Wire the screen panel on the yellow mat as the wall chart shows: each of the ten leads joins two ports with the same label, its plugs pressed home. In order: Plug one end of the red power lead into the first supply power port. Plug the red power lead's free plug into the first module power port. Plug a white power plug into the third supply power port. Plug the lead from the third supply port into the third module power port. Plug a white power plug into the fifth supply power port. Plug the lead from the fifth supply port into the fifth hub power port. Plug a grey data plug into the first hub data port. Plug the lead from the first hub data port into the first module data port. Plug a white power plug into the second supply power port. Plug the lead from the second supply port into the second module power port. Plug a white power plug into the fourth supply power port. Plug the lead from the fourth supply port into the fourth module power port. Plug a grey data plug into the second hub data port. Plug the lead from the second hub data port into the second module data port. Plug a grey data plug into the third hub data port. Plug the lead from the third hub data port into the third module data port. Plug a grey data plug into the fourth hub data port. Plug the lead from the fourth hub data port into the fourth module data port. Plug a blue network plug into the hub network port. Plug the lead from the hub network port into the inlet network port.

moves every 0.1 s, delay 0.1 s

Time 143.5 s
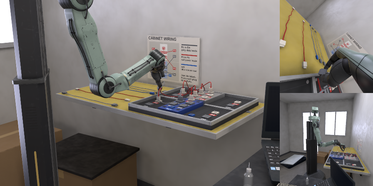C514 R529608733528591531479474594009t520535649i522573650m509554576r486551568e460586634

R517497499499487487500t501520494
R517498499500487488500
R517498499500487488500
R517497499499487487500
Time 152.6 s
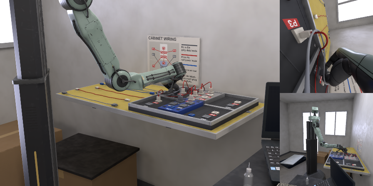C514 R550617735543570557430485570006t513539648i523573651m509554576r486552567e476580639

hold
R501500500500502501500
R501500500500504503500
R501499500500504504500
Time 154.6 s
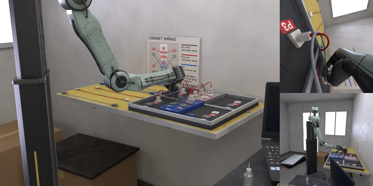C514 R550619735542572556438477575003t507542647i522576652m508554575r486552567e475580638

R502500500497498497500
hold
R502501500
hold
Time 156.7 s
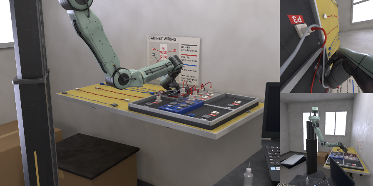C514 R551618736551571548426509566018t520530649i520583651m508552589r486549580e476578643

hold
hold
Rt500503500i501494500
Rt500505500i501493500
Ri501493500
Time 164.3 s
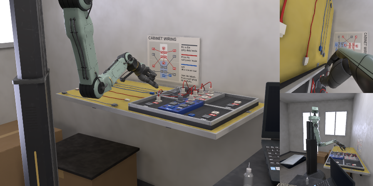C514 R522610739577564492506504600018t520530649i520582650m508552589r486548580e446587636

R484503508500518498500
R484503507500518498500
R484504507500518497500
R484505507500518497500
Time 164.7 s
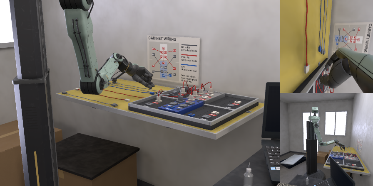C514 R515612742574561471534503594018t520530649i520582650m508552589r486548580e445585646

R486507506500518498500
R490511504500516498500
R494514502500514498500
R500514499500510499500
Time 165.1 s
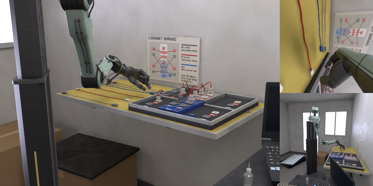C514 R509615743566558453558501582018t520530649i520582650m508552589r486548580e444580659

R503513497500505500500
R503510497
R502504498
hold
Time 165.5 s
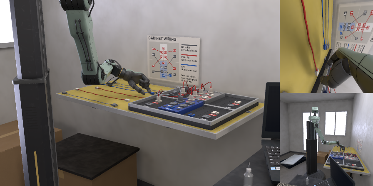C514 R509620742562557446566500575018t520530649i520582650m508552589r486548580e444578663

R500500500
hold
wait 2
R503502497t500502500i500498500
R506505494500501500500
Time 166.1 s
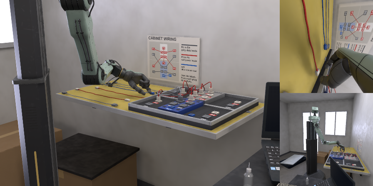C514 R509621742562557446565500576018t520530649i520582650m508552589r486548580e444578663

R506511494
R504516496500501500500
R502515498
R500510500
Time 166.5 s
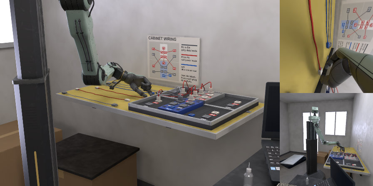C514 R511624740561557446566500575015t520532649i520581650m508552589r486548580e445579662

R500507500
R500504500
hold
hold
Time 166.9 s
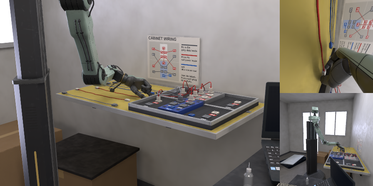C514 R511628740561557446567500575015t519532649i520580650m508552589r486548580e445578663

Rt501504500i501495500
Rt500505500i501494500
Rt500506500i501493500
R500503499t500506499i501491499
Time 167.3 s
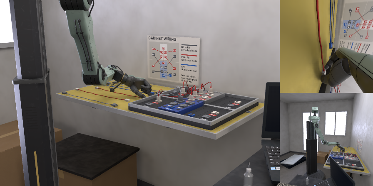C514 R511628740562557446566499575011t519536649i520579651m508552589r486548580e445578663

Rt500505500i501490499
Rt500505500i501490499
Ri501489499
Rt501503498i502490497
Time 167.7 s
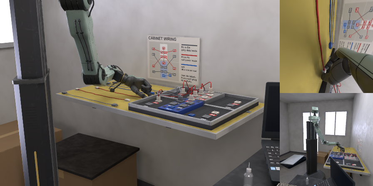C514 R512628740562557446566499575005t519540649i520576652m508552589r486548580e445578663

Rt501510496i503484494m500500497r500500497
Rt502516494i504478492m500500496r500500496
R499500498t502517494i504478492
R499494498t502516495m500500496r500500497
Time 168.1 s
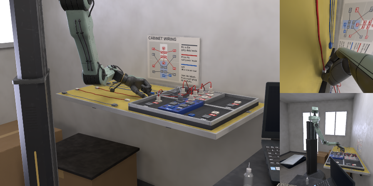C514 R512628740562557446566499575002t520542648i521574651m508552586r486548576e445578663

R502485498m500500496r500500497
R506476496501501500500t501511497i502485496m500500496r500500497
R512472491505504500500t501507498i501490497m500500496r500501497
R521473486510507501500t501509498i501488497m500500496r500501497
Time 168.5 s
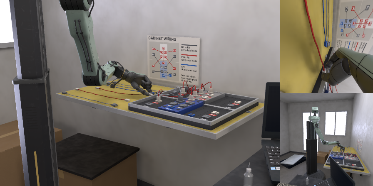C514 R513622739561558446567499575003t519541648i521573651m508553582r486548573e445579661

R525476484513510501500t502512497i502486496r500501497
R525481483514511501500t502514496i503485495m500501497r500501497
R524484484515511500500t502516495i503483495
R523485485515511500500t501511497i501489497m500501498r500501498
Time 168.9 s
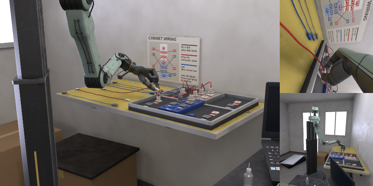C514 R523611732552570451577486562004t519540649i522573651m508553577r486550569e449581657

R523485484514511500500t501509497i500491497r500502498
R524486483514510501500i501490497
R524487483515510501500
R524487484515511500500
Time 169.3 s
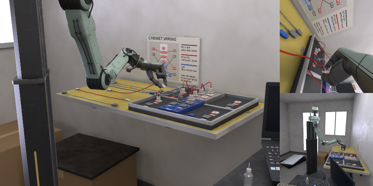C514 R532606726544580460585476546004t519540648i521573651m508554576r486552567e452582653

R523487484514511500500
R523487483514511500500
R524488483515511500500
R524488483515510501500
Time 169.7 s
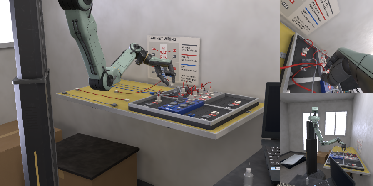C514 R544600719537589474592468522004t519540648i521573651m508554576r486552567e456582650

R524488483515510501500
R524489484515511500500
R525490485515511500500
R525491485514511500500
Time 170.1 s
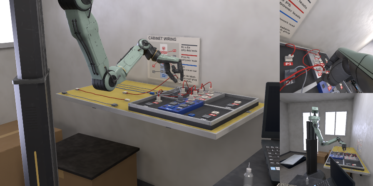C514 R554595712533594490594467499004t519540648i521573651m508554576r486552567e460582648

R526491485514511500500
R526492485515510501500
R526493486515510501500
R527495488515511500500
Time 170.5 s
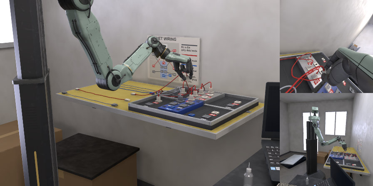C514 R566592706531595507593472476004t519540648i521573651m508554576r486552567e465581647

R528498490515511500500
R529501492515510501500
R528506495515510501500t502511497i501489497
R527510499515511500500t503513497i502487496
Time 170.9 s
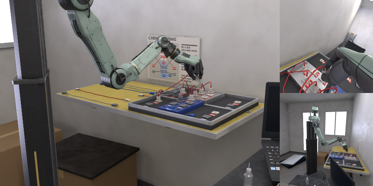C514 R579591703532592524588481456004t519540648i521573651m508554576r486552567e472579646

R525514503515511500500t503515496i503485495
R523517506515511500500t503516495i503483494
R522522506513510500500t502518494i503482494
R520527507510507500500t502519494i502481494
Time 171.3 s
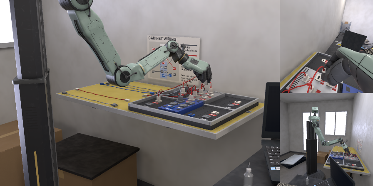C514 R590598705536585538579494439004t520540648i522573651m508554576r486552567e477577647

R515527507507504500500
R507522505503502500500
R502514503
R500507502t503515495i503483494
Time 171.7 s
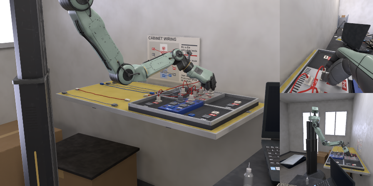C514 R596609708538582543575500434003t520541648i521573651m508554576r486552567e481575649

Rt502510497i502489496
Rt502508498i502491497
Ri501491498
hold
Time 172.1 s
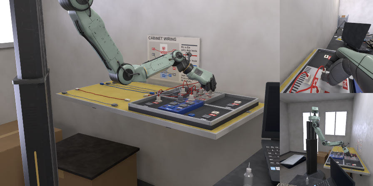C514 R596610708538582543575500434004t520540649i521573651m508554576r486552567e481574649

R500500500
hold
hold
R499503500501502500500
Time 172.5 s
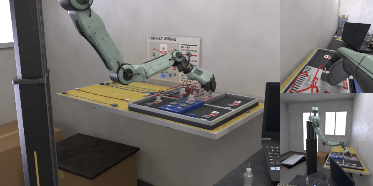C514 R596610708538582543575500434005t520540649i521573651m508554576r486552567e481574649

R498505500501504501500
R499504501500503501500
R500502501
R500503500
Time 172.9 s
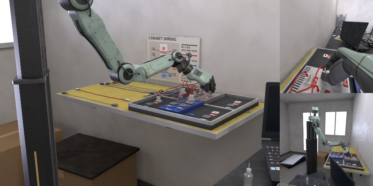C514 R596611708539582543573501431005t520540649i521573651m508554576r486552567e481574650

R500503499
R500503500
R500504500
hold
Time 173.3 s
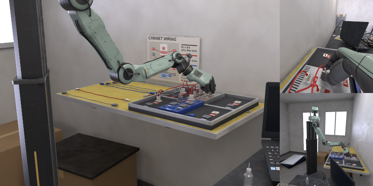C514 R596612708539582542573501431004t521540649i521573651m508554576r486552567e481574650

Rt500511497i502489497
Rt500513496i502487496
Rt500515496i502485495
Rt501516495i503483494
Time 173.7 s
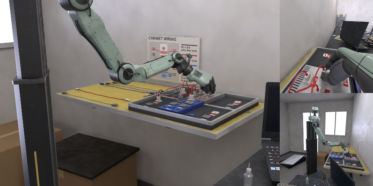C514 R596612708539582542573501431004t521540648i521573651m508554576r486552567e481574650

Rt501518494i503482494
Rt501519494i503481494
Rt501518494
Rt502523492i504477491r500499501
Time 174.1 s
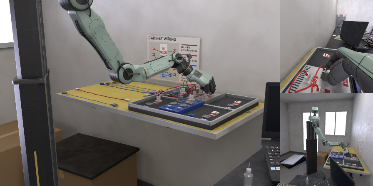C514 R596612708539582542573501431004t520541648i521573651m508554576r486552567e481574650

Rt504534485i507465484m500500501
Rt505539481i508460480
R500502501501501501500t505540481i508460480
R500503501
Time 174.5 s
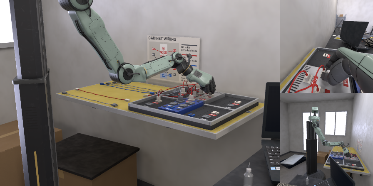C514 R596613708539582542573501431002t520541648i521572651m508554576r486551568e481574650

R501505501i508459479m500500499
R501507501
R501509501
R501511501
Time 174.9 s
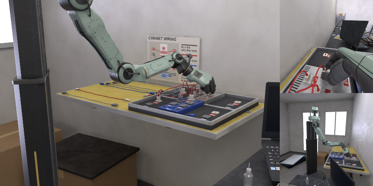C514 R596613708539581543572502431002t520542648i521572651m508554576r486551568e481574650

R501510501
hold
hold
hold
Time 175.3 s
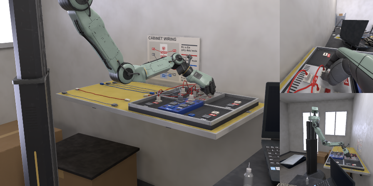C514 R596614708539581543572502431002t520542648i521572651m508554576r486551568e481574650

R501505500
R500503500
R500502500
R500501500
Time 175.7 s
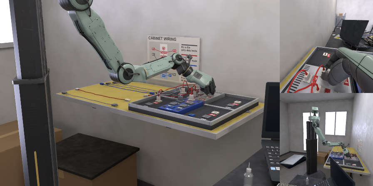C514 R596614708539581543572502431002t520542648i522572651m508554576r486551568e481574650

hold
hold
Rt505535484i507463482r500501499
Rt505539481i508460479
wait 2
Rt503521492i504478492
R500500500t501500500i500499500
Rt500499500i500501500
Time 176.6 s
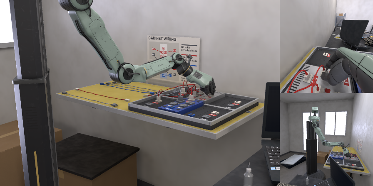C514 R596614708539582543572502431003t520541648i521573651m508554576r486552567e481574650

hold
Rt500500499i500500499
Ri500500499
Rt500496500i499504500m500500501r500500501
Rt500492500i499507499m500500502r500498506
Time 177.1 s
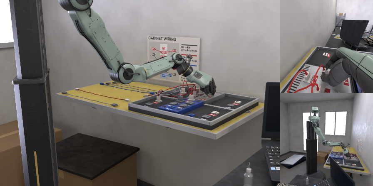C514 R596614708539582543572502431006t520539648i521575651m508554576r486552567e481574650

Rt500493501i499505500m500499508r500496508
Rt500497501i500501500m500499506r500497508
R500500499i500499500m499499509r500499506
Rt500501500m499500506r500500504
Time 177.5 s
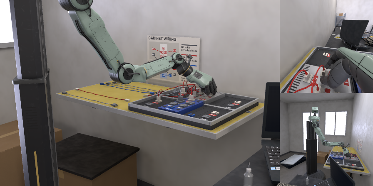C514 R596614708539582543572502431016t520532649i520581650m509553582r486548575e481574650

R500499499t500501500m500500506r500500503
R499498500
hold
R500500500
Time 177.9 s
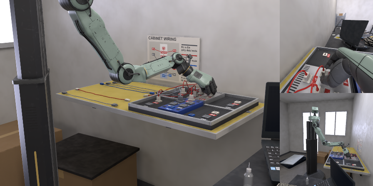C514 R595614708539582543572502431014t520533649i520580650m508552589r486548579e481574650

hold
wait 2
R497494497t500499500
R494488494
R493480492
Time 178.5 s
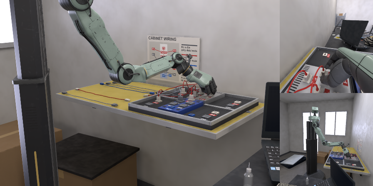C514 R595613708539582543572502431014t520533649i520580650m508552589r486548579e480574649

R491473493500499500500
R485471498500494500500
R478471504500488500500
R475476507499484500500
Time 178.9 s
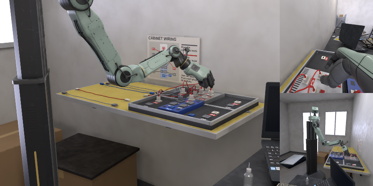C514 R590602705537581544575502434015t520532649i520580650m508552589r486548579e477577647

R473481509499482500500
R472486510500482500500
R471490511500482500500
R470493512500481500500
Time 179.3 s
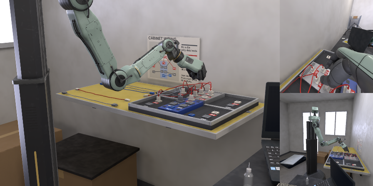C514 R578593709526582551589501454015t520532649i520580650m508552589r486548579e471581642

R470495512501481500500
R470496512501481501500
R469497512500481501500
R469498512500482500500
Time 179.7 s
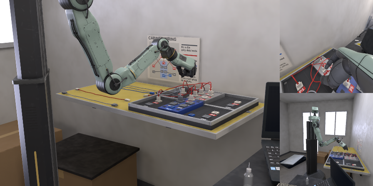C514 R566591714513582556597500477015t520532649i520580650m508552589r486548579e466584638

R469498512500482500500
R469496512500481500500
R470496512500481501500
R471495512500483501500
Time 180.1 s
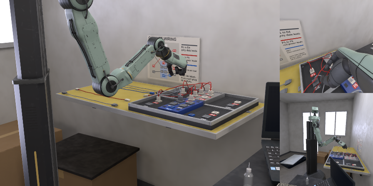C514 R549589720496582556600500508015t520532649i520580650m508552589r486548579e462585635

R473494512500485501500
R476494510501488501500
R480495508501493500500
R488498505500497500500
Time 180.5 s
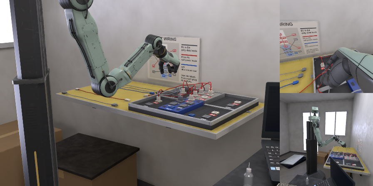C514 R537587725483582554595500530015t520532649i520580650m508552589r486548579e461585635

R495500502
R498501501
hold
R500500500
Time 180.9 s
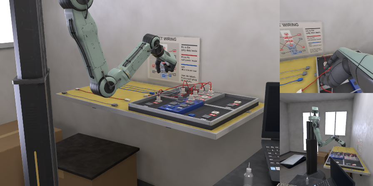C514 R533586726482582554595500532015t520532649i520580650m508552589r486548579e460586635

hold
hold
B508500500
B521500500
B535500500
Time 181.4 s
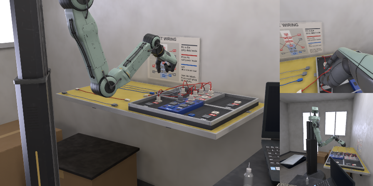C514 R535585726482582554595500532015t520532649i520580650m508552589r486548579e461586635

B544500500
B547500500
B545500500
B538500500
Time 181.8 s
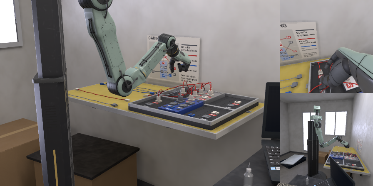C514 R555586730481582554595501532015t520532649i520580650m508552589r486548579e479586638

B526500500
B512500500
hold
hold
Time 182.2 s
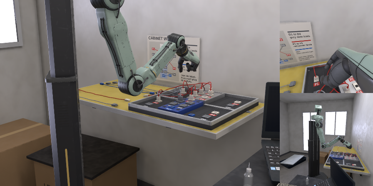C514 R565586731481582554595501532015t520532649i520580650m508552589r486548579e491586640

hold
hold
hold
R495502502500499500500
